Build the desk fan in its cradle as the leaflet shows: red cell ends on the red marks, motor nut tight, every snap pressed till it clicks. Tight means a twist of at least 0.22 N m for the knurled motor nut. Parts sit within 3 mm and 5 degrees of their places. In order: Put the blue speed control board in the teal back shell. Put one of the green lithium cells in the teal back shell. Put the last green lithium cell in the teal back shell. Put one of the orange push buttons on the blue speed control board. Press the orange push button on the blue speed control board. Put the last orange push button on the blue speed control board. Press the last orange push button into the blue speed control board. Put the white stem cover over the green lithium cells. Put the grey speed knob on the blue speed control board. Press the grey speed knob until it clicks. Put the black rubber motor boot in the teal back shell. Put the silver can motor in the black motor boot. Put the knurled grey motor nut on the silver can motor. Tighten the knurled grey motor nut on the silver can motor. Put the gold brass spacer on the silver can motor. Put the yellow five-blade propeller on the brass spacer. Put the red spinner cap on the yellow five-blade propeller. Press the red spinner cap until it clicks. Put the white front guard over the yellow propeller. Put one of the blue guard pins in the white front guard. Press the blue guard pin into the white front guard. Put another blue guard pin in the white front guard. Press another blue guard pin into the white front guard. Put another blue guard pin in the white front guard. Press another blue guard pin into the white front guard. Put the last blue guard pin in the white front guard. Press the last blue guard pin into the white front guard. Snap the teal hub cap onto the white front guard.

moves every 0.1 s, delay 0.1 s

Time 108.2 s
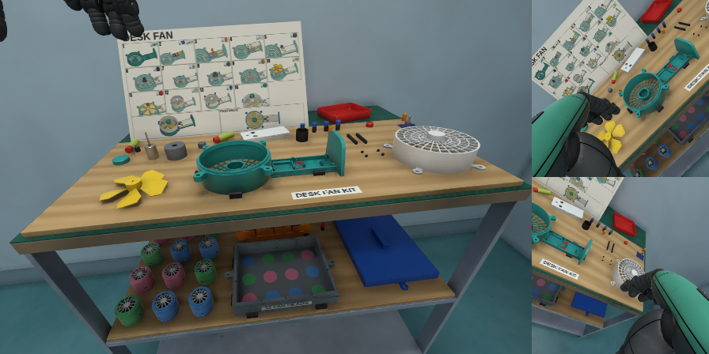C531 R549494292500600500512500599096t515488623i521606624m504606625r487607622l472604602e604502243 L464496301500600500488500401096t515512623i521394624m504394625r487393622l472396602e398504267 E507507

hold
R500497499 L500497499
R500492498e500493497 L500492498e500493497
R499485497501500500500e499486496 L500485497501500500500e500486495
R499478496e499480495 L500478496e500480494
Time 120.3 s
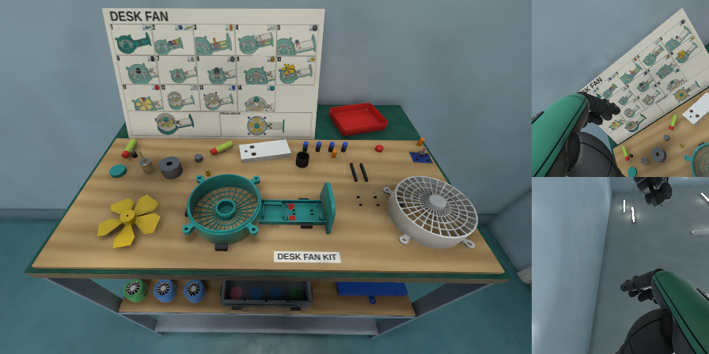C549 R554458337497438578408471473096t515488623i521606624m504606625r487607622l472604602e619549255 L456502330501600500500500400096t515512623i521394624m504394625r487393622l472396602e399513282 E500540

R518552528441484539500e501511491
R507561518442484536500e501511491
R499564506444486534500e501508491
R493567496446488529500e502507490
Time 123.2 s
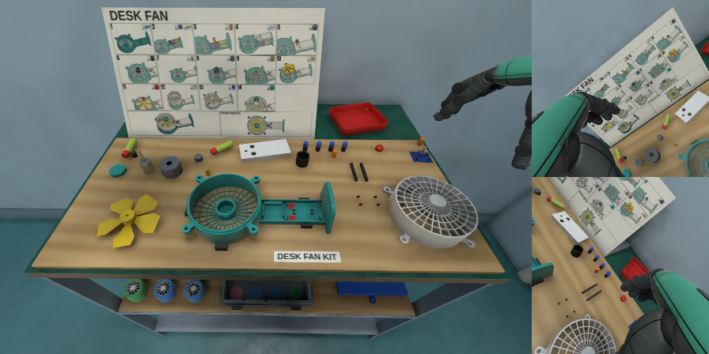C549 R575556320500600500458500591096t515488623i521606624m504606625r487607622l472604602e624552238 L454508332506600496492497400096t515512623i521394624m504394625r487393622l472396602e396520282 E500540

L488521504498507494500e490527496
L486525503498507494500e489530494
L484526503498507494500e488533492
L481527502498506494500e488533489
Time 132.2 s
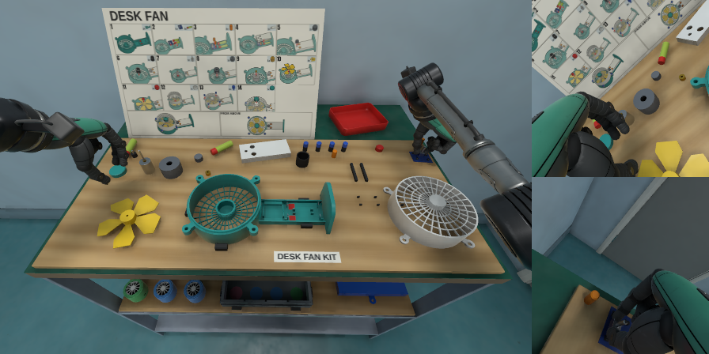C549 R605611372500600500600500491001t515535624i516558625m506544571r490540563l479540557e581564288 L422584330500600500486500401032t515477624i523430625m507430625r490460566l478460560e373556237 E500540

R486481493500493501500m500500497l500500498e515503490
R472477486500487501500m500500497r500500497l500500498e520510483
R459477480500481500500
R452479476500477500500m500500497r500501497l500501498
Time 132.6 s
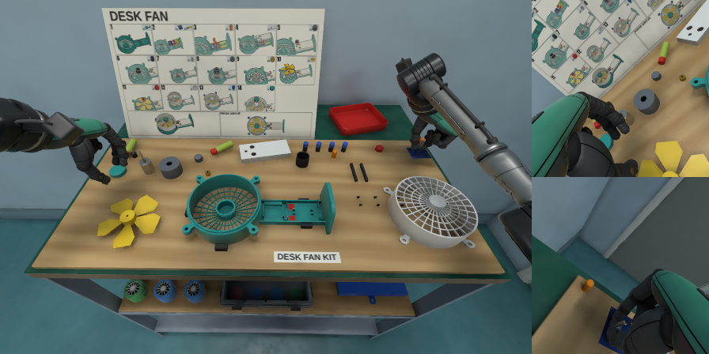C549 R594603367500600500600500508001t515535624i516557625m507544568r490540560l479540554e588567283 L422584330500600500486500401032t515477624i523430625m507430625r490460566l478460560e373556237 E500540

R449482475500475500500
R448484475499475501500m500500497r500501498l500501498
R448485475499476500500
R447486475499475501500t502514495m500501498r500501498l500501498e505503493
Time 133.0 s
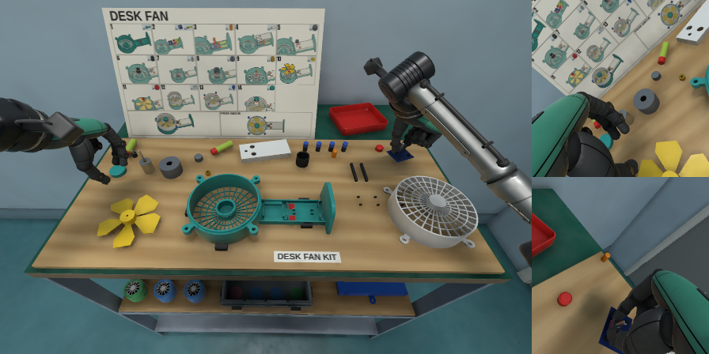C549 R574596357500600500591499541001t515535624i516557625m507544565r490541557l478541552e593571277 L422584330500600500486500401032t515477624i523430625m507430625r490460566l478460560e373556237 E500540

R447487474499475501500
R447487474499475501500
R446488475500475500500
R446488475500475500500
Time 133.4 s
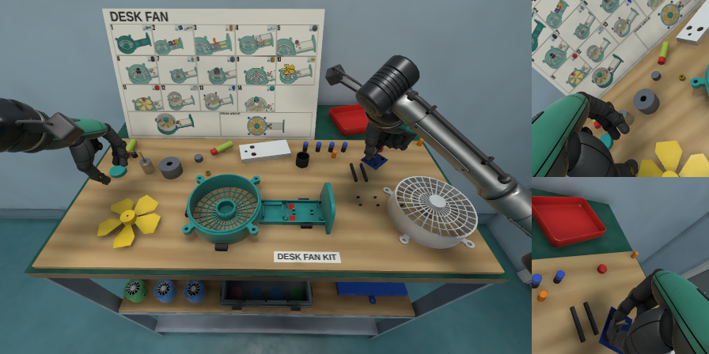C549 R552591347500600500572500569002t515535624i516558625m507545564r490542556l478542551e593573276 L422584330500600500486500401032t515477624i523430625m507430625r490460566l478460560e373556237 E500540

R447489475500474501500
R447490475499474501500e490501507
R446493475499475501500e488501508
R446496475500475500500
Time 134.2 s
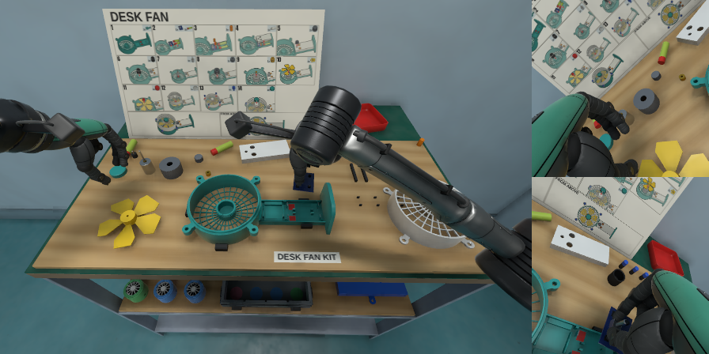C549 R510591327500600500511500599002t515535624i516558625m507545563r490542556l478542551e582577280 L422584330500600500486500401032t515477624i523430625m507430625r490460566l478460560e373556237 E500540

R477533489499489501500
R489528495e503507493
R497518499500498500500
R500508500
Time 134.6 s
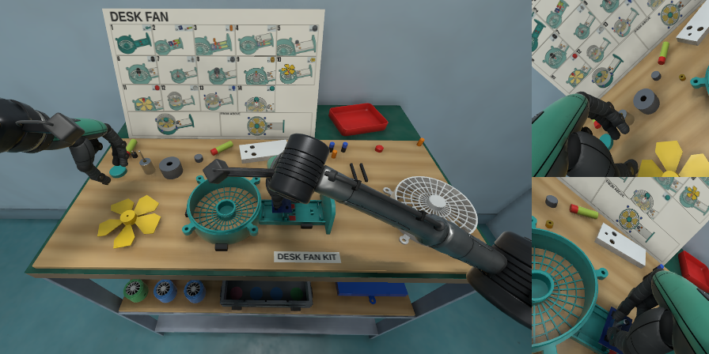C549 R504602324500600499500501600002t515535624i516558625m507545563r490542556l478542551e582580277 L422584330500600500486500401032t515477624i523430625m507430625r490460566l478460560e373556237 E500540

hold
hold
R497503501501501501500
R493506501502502501500
R490507502503503500500
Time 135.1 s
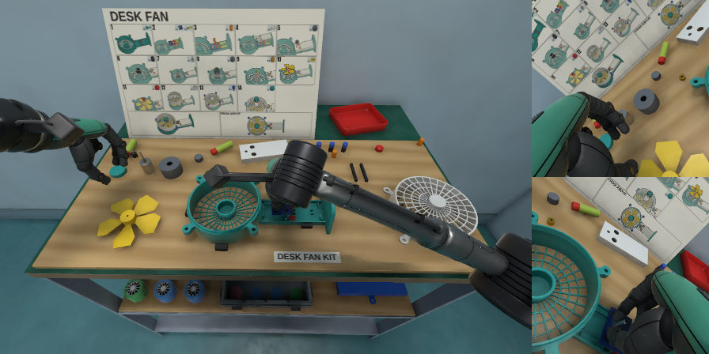C549 R503603324500600500501500600002t515535624i516558625m507545563r490542556l478542551e581581277 L422584330500600500486500401032t515477624i523430625m507430625r490460566l478460560e373556237 E500540

R491507502503503500500
R494508501
R498510500
R500509500
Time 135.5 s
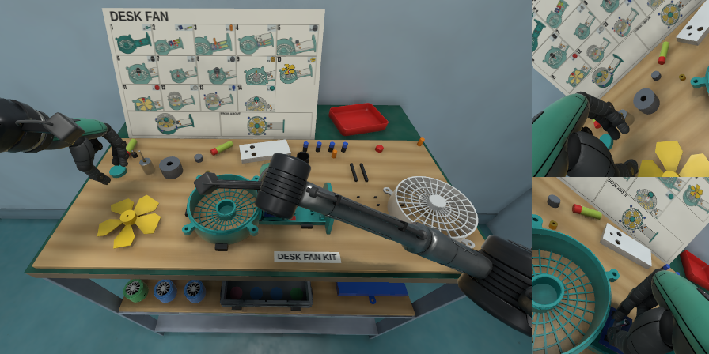C549 R500607325500600503504497600002t515535624i516558625m507545563r490542556l478542551e579583276 L422584330500600500486500401032t515477624i523430625m507430625r490460566l478460560e373556237 E500540

R500507500
R500505500
hold
R501505500
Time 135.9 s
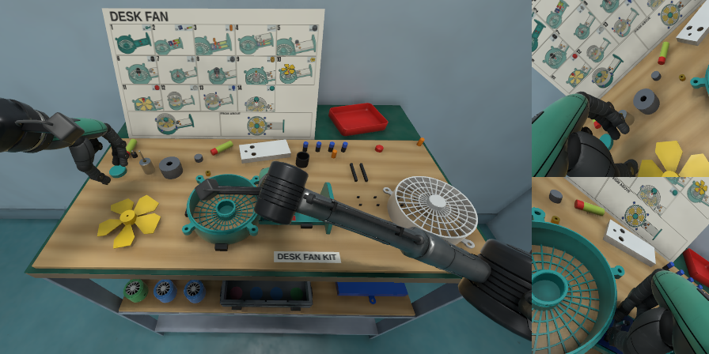C549 R500609325500600504504496600002t515534624i516557625m507545563r490542556l478542551e579583276 L422584330500600500486500401032t515477624i523430625m507430625r490460566l478460560e373556237 E500540

R501507500
R502508500
R502510500
R502512501
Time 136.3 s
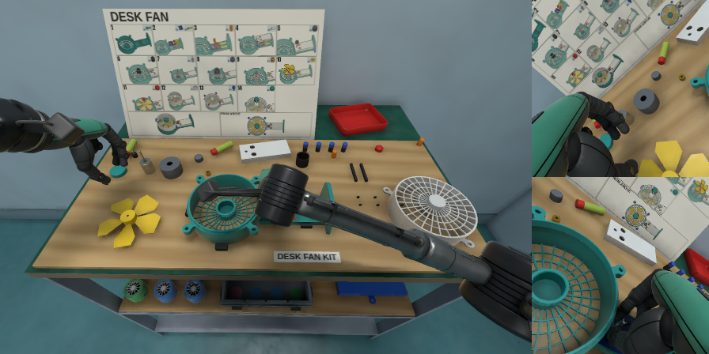C549 R500610325499600504504496600001t515535624i516557625m507545563r490542556l478542551e579583276 L422584331500600500486500401032t515477624i523430625m507430625r490460566l478460560e373556237 E500540

R503513501
R503514501
hold
hold
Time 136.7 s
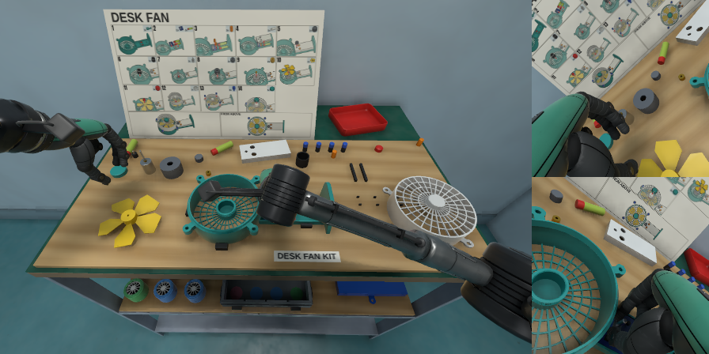C548 R500610326499600504503496600002t515535624i516557625m507545563r490542556l478542551e580584276 L422584331500600500486500401032t515477624i523430625m507430625r490460566l478460560e373556238 E500540

R502507501
R502501501499501498500t501511497i502490496m500500499r499501500
R502500501t500503499i501496499m500500499r500501500
Rt499500500i500501500m500500501r500499500
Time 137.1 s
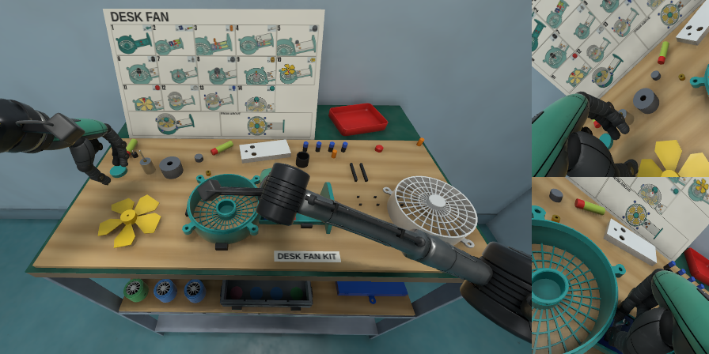C549 R500610325500600503504497600002t516534624i516557625m507545563r490542556l478542551e579583275 L422584330500600500486500401032t515477624i523430625m507430625r490460566l478460560e373556237 E500540

Rt499499500i499502500m500500501r500499500
Rt499499500i499502500
Rt499498500i499502500
Rt499496500i499504500
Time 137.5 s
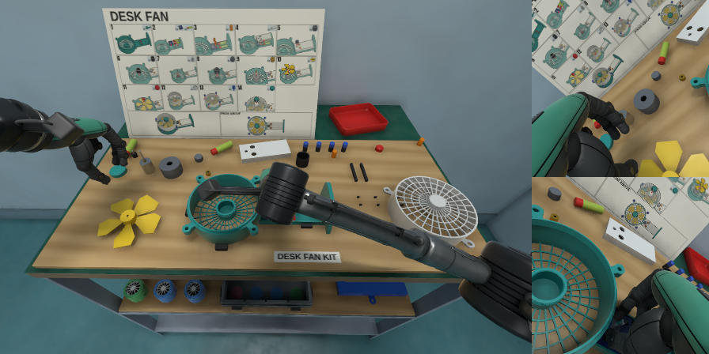C549 R500610325500600503504497600005t516532624i516559625m507545564r490542556l478542551e579583276 L422584330500600500486500401032t515477624i523430625m507430625r490460566l478460560e373556237 E500540

hold
Rt499496500i500502500
hold
R500499499t499497500
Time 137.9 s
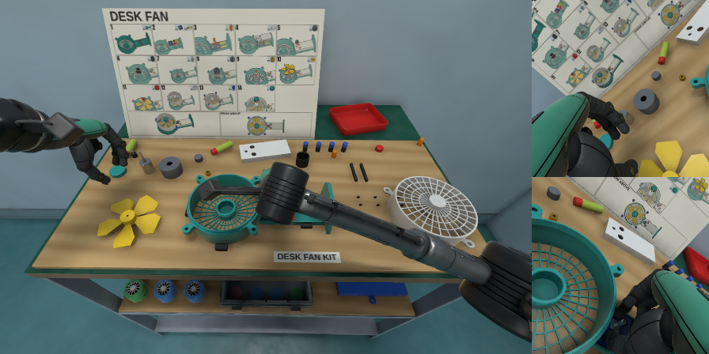C549 R500610325500600503504497600009t515530624i515563625m507545564r490542556l478542551e579583275 L422584330500600500486500401032t515477624i523430625m507430625r490460566l478460560e373556237 E500540

R500494499
R500487500
R500481500t500501500i499502500m500500502r500499502l500498504
R500481500m500497505r500499506l500499503e499493508
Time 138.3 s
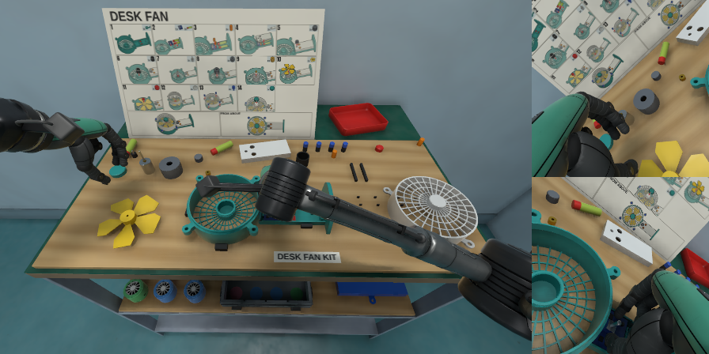C549 R501606325500600503504497600012t515528624i515563625m507545564r490541556l478542551e578583276 L422584330500600500486500401032t515477624i523430625m507430625r490460566l478460560e373556237 E500540

R500487500t500501501i500502500m500499504l501498506
Rm500498505l500500503
Rm500499504r500500502l500500503
Rr500500502l500500502
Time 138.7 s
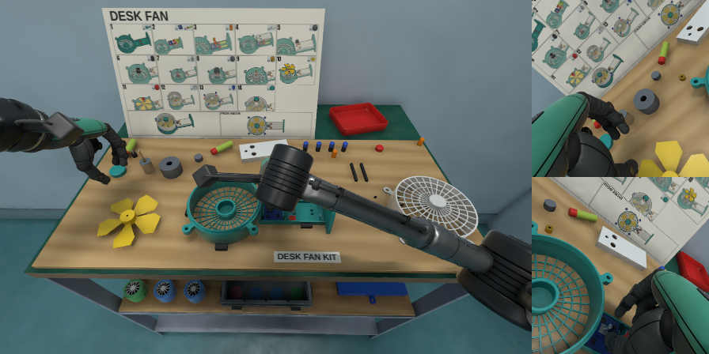C549 R501602325500600503504497600010t515529625i515565625m507542570r490541562l478540557e578581278 L422584330500600500486500401032t515477624i523430625m507430625r490460566l478460560e373556237 E500540

Rm499500502r500500502
Rt500499500i500502500m499500502
Rt500491502i500512502m499501513
Rt500476502i501525502m499514536r500500501
Rt500466499i504532499m498544548l500500501
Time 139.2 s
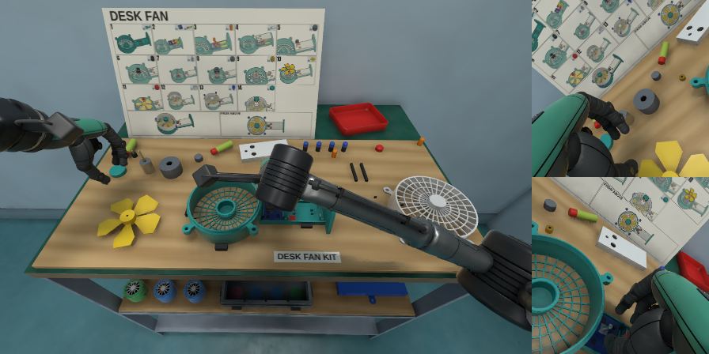C549 R501602325500600503504497600027t515519627i516579628m505543589r490541564l478540558e578581278 L422584330500600500486500401032t515477624i523430625m507430625r490460566l478460560e373556237 E500540

Rt500469497i508527497m499558538r500500502
Rm501548516
Rm502526501l501499501
hold
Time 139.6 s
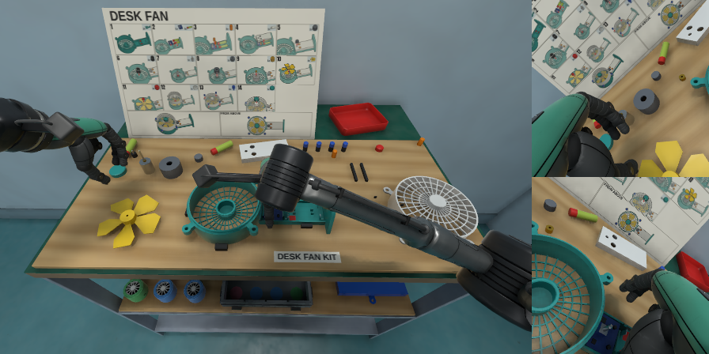C549 R501602325500600503504497600096t515489623i523605624m506603626r490540566l478540559e578581278 L422584330500600500486500401032t515477624i523430625m507430625r490460566l478460560e373556237 E500540

Rm501503499
Rm500501500
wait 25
R501491500500499500500t500510502i500493501m500495500 L506501506500496500500
R504482502500498500500t500516502i500488501m500489500 L513503514500492500500
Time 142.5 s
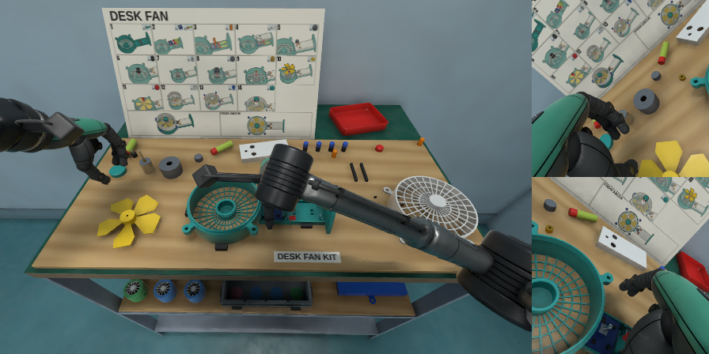C549 R501602325500600503504497600096t515488623i524605625m506607625r490540566l479539560e578581278 L422584330500600500486500401032t515477624i523430625m507430625r490460566l478460560e373556238 E500540

R516475507500493500500t500516501i500487500m500487500 L524506526500487500500
R531473513499487500500t500512500i500489500m500487500 L533508535500484500500
R544478519499481500500t500510500i500489500m500488500 L540508541501481500500
R551484521499478500500t500513500i500488500m500488500 L542508543501479501500
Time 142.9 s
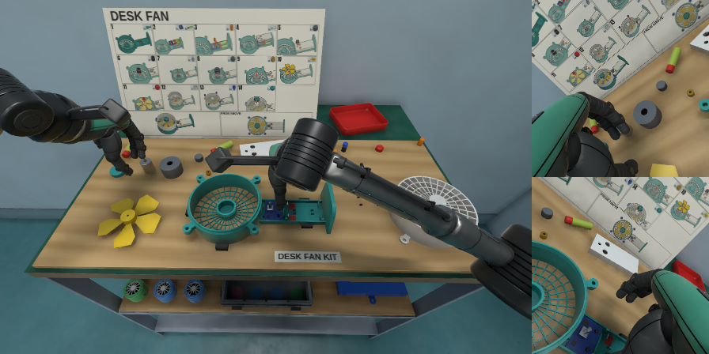C549 R509592328500600502491498600068t515507624i523589625m506591625r490540566l479539560e589575277 L433587342501600499505499400032t515477624i523430625m507429625r490460566l478460560e386570257 E500540

R554491521500477500500t500514500i500489500m500488500e551476472 L542509543501478501500
R554494522500477500500i500488500m500488500e546475471 L542510543501479500500
R554498523499477500500t500509500i500488500m500488500 L541511543501479500500
R554499523499477500500t500501500i500499500m500495500 L540512543501479500500
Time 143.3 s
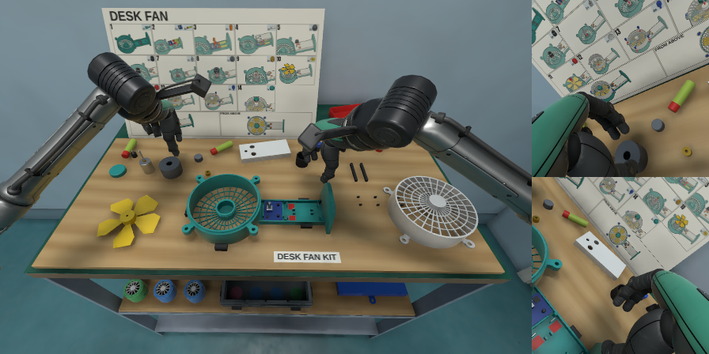C549 R530589337500600502460499592038t515521625i523573626m506575625r490540566l479539560e607566266 L449591359501600499534499406032t515477624i523430625m507429625r490460566l478460560e408575278 E500540

R554500523500477501500t500504499i500498499r500500499l500500499 L538512541501480501500
R555500522500476500500t500501500i500497500m500498500r500499500l500500499 L534513536501482501500
R554501522500476500500t500501500i500499500m500499500r499500500 L524514525501487500500
R553500522500476500500t501506499i500497500m500496499r500500499l500500499 L514515514501492500500
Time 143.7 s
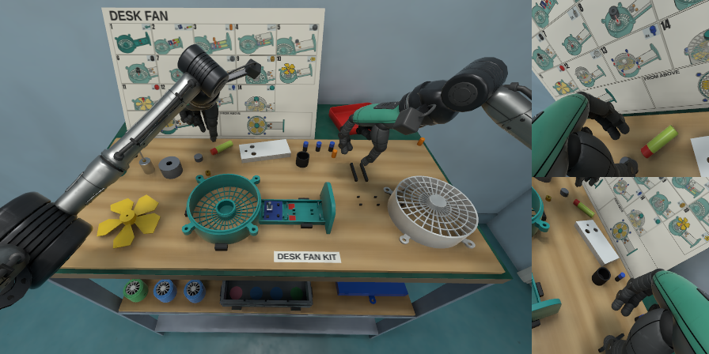C549 R552589346500600500433500574030t515525624i524569625m506571625r490540566l479539559e613560261 L464596374500600499557499418032t515477624i523430625m507429625r490460566l478460560e429571289 E500540

R549500521500478499500t500502500m500498500r500501500l500500501 L504511506
R544500519500480499500i500499500m500499500l500500501
R533500514500484499500t500505499i500497500m500497500r500500499l500500499
R523500509500489499500t500499500i500501500m500500501r500499500l501500500
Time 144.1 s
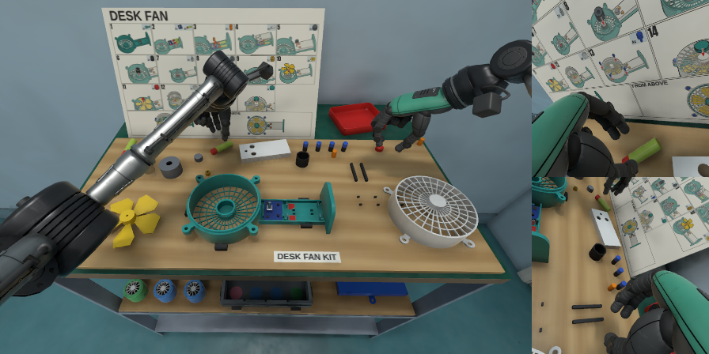C549 R572589355500600500414500551026t515527624i524567625m506568625r490541566l478539560e610559267 L466599377500600500561500421032t515477624i523430625m507429625r490460566l478460560e432571290 E500540

R512500504t500505499i500497499m500498499r500500499l501500499
Rt500497501i501500500m500499500r500500501l500500501
Ri500500501m500499500
R500499500500500500500t500497501i500501501
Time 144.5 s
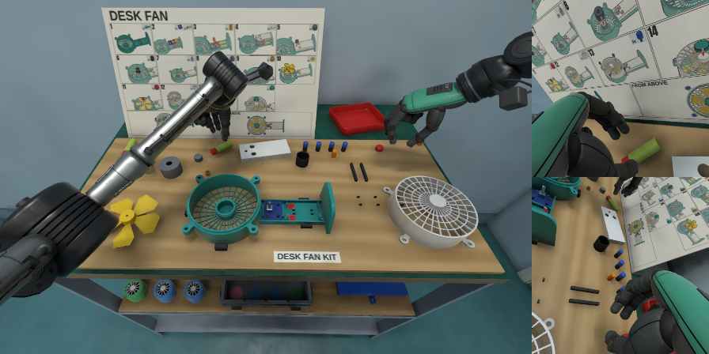C549 R576589356500600500411501545022t515529624i524566625m506566625r490540566l479539559e609559268 L466599377500600500561500421032t515477624i523430625m507429625r490460566l478460560e432571290 E500540

hold
hold
L500502500501499500500
L499505500501498500500
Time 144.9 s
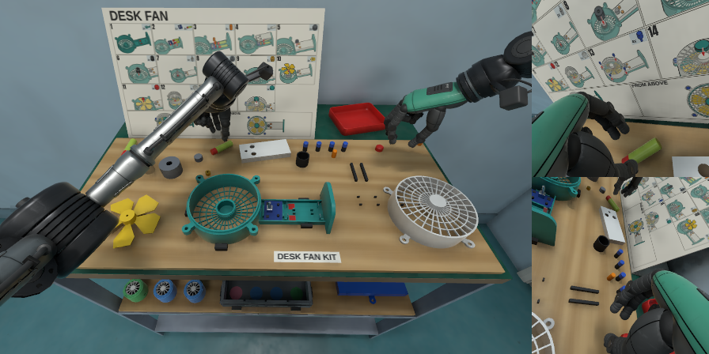C549 R576589356500600500411500545024t515527625i524566626m506566625r490540566l478539560e609559268 L466599377500600500561500421032t515477624i523430625m507429625r490460566l478460560e432571290 E500540

L499510499
L499514499500499500500
L500517500e499503498
L500516500
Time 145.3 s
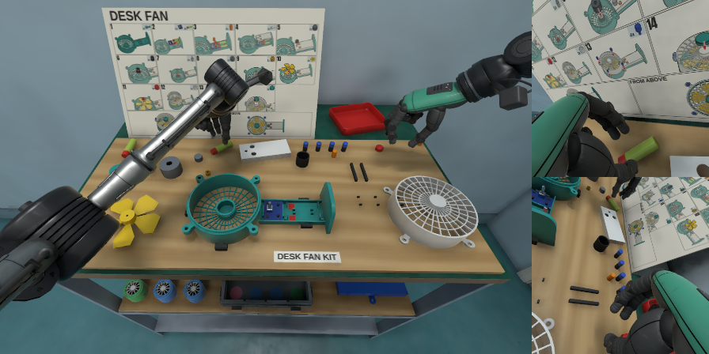C549 R576589356500600500411500545024t515527625i524566626m506566625r490540566l478539560e609559269 L466604377500600500562501422032t515477624i523430625m507429625r490460566l478460560e432573289 E500540

L499514500
L500514499t500497500i500503500m500503500
L500510500t500494500i500505500m500505500
L500507500i500505500m500505500
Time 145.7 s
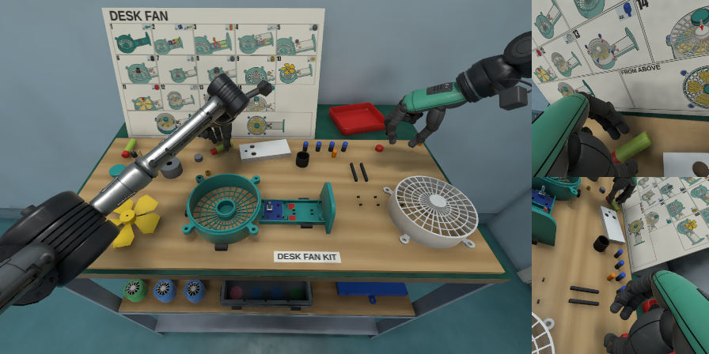C549 R576589356500600500411500545024t515527625i524566626m506566625r490540566l478539560e609559269 L466610377500600501562501422029t515475624i523431626m507431625r490460566l478460560e432574288 E500540

Lt500495500i500505500m500505500
Lt500496500i500505500m500505500
Lt500496500i500505500m500505500
Lt500496500i500506500m500505500
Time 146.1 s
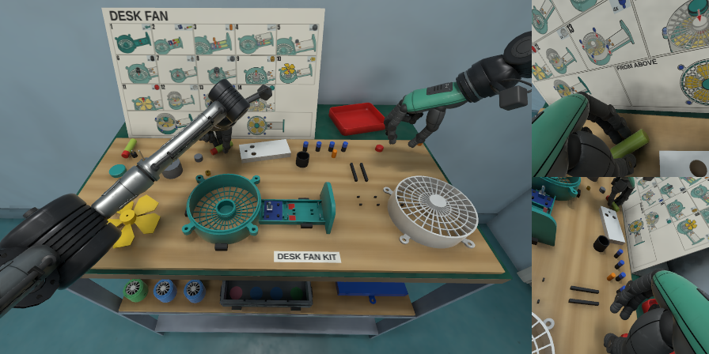C549 R576589356500600500411500545024t515527625i524566626m506566625r490540566l478539560e609559269 L466611377500600501562501422017t515469625i524438626m507437625r490460566l478460560e432575288 E500540

Lt500499500i500501500m499501500
Lt500491497i499504498m499504498r500500498l501500499
Lt501482494i499507497m499507496r500500497l501500497
L500496499t502478492i498510496m500509495r500500497
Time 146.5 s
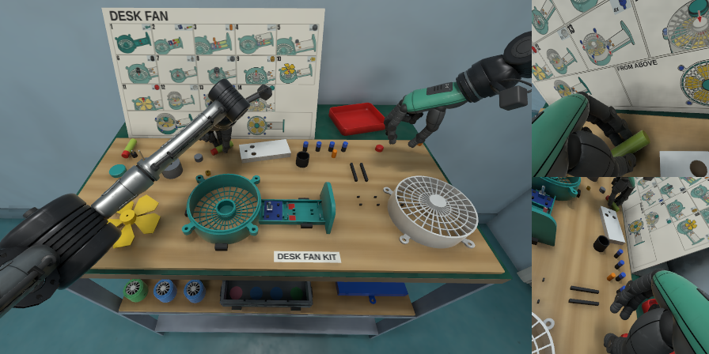C549 R576589356500600500411500545024t515527625i524566626m506566625r490540566l478539560e609559269 L466611377500600501562501422014t515468624i523440625m506439625r490460565l479460559e432575288 E500540

L501489499r500500497l501500497
L506480494500502500500i498511496m499510496r500500497
L514473486500505500500r500500497l500500498
L523472476500509500500r500500497l500500498
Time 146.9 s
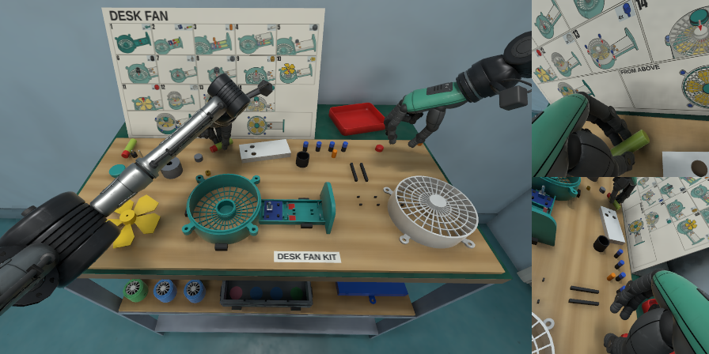C549 R576589356500600500411500545024t515527625i524566626m506566625r490540566l478539560e609559268 L468606375500600501561501421012t515467624i523440625m506440625r490460561l479460556e431574288 E500540

L531477469499512500500
L536484464499514500500m500509496r500499497l500499498
L538489463499515500500e500506496
L538493462499515500500e501506496
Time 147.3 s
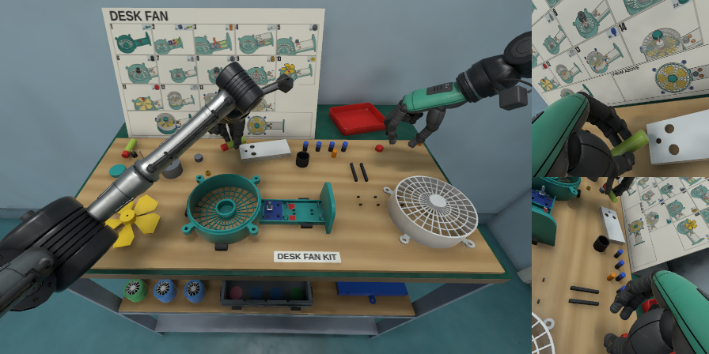C549 R576589356500600500411500545024t515527625i524566626m506566625r490540566l478539560e609559269 L480597363500600501547501412012t515467624i523440625m506440625r490460558l479460553e431576286 E500540

L538495462499516500500r500499499l500499498e504506496
L539496461499516500500e507507495
L539496462500515500500e505501499
L539499462499515500500r499499499e503496504
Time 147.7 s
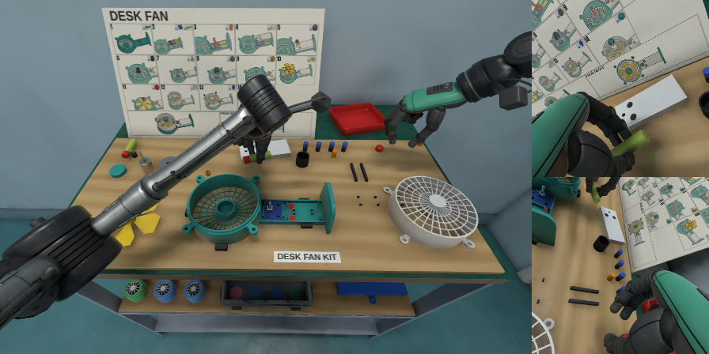C549 R576589357500600500411500545024t515527625i524566626m506566625r490540566l478539560e609559269 L496595348500600501527501404012t515467624i523440625m506440625r490459557l478458551e433578285 E500540

L538501462499515500500e501491508
L535506464499515500500e504495505
L532510468499513499500e507501500
L524514476499509499500
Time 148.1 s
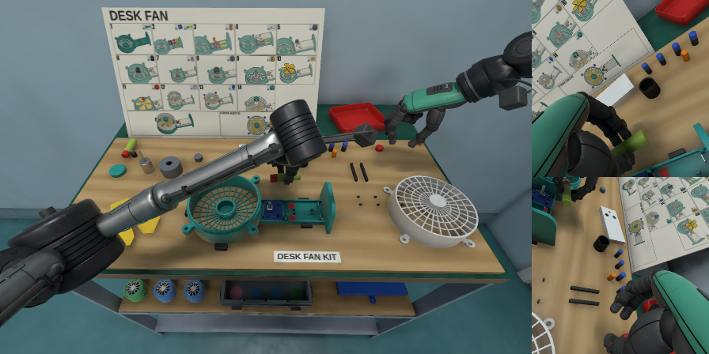C549 R576589356500600500411500545024t515527625i524566626m506566625r490540566l478539560e609559268 L511597334499600501506501400012t515467624i523440625m506440625r490458556l478458551e435576287 E500540

L513515486500505499500
L505512495500502500500
R499500500
hold
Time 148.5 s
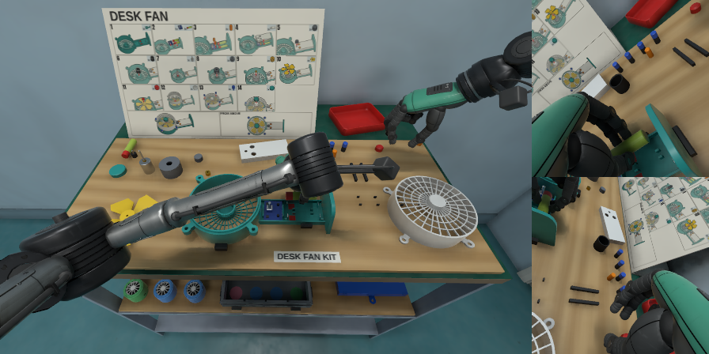C549 R576589357500600500411500545024t515527625i524566626m506566625r490540566l478539560e609559269 L516602329500600501500501400012t515467624i523440625m506440625r490458556l478458551e436578285 E500540

L500500500
hold
hold
L501502500500501499500
L503505501500502499500
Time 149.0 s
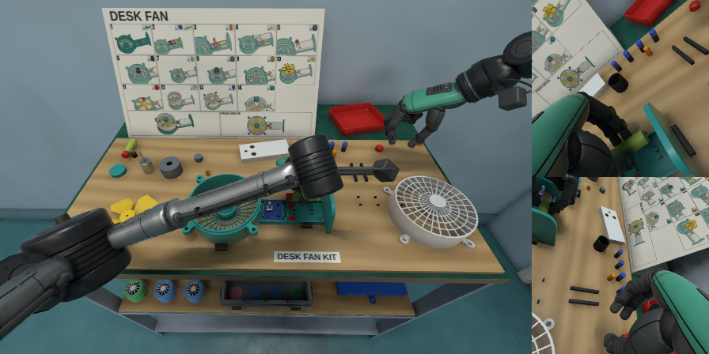C549 R576589357500600500411500545024t515527625i524566626m506566625r490540566l478539560e609559269 L516603329500600500500500400012t515467624i523440625m506440625r490458556l478458551e435579285 E500540

L504507501500502499500t501479492r500499499
L504507501500502499500
L502508501
L500510501
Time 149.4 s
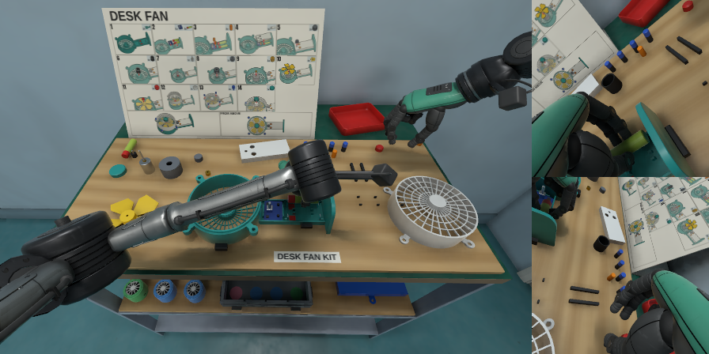C549 R576589357500600500411500545024t515527625i524566626m506566625r490540566l478539560e609559269 L518606329501600500497500400012t515467624i523440625m506440625r490457556l478458551e435580284 E500540

L500509500
L500506499
L500503500
L500502500
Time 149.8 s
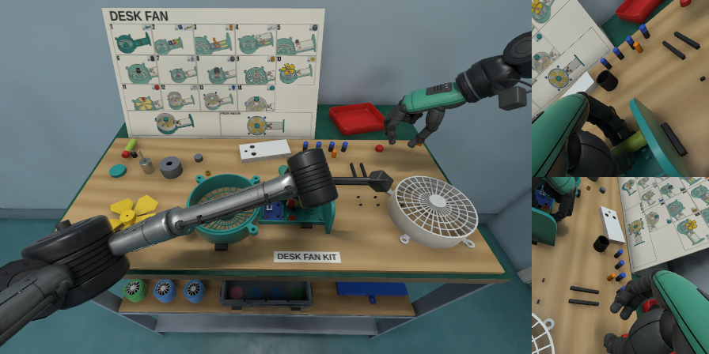C549 R576589357500600500411500545024t515527625i524566626m506566625r490540566l478539560e609559269 L518608329502600500497500400012t515467624i523440625m506440625r490457556l478458551e435581284 E500540

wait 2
Lt500489497i500505499m500504499
Lt500499500i500500501m500500501
Lt500501500i500499500m500499500
Lt500501500i500498500m500498500
Lt500501499i500498499m500497500
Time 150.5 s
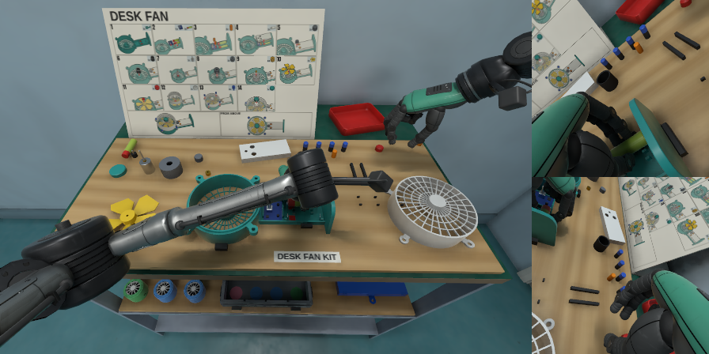C549 R576589357500600500411500545024t515527625i524566626m506566625r490540566l478539560e609559269 L518608330502600501497501400015t515469625i523439626m506440625r490457556l478458551e435581284 E500540

Lt500502499i500497499m500496500
Lt500503500i500497500m500495501
Lt500502500m500495501
L499497500500499500500r500501502l500501501
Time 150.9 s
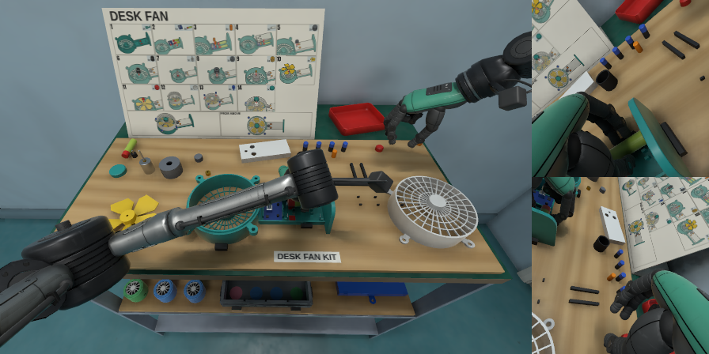C549 R576589357500600500411500545024t515527625i524566626m506566625r490540566l478539560e609559269 L518609329501600500497500400021t514472624i523436625m506435625r490457556l478458551e435581284 E500540

L499489499500498501500m500499500r500502506l501503503
L499487498500497501500t501495500i500505500m501504500r500502510l501502509
L500492499t501496500
L500498500i500505500m500504500
